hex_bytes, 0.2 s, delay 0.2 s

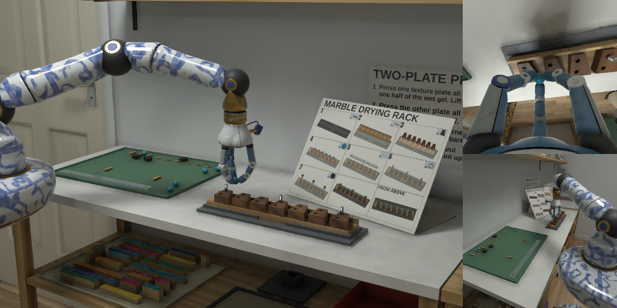R 6 502 1636, -1 100 0, 29 0 -96, 15, tips 0 -16 146, 13 8 146, -13 8 146. Base. Camera 597, 0 26 97, 100 1 0

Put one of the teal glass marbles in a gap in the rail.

8017FA837800800800FEF800800800800800800800800800800800800
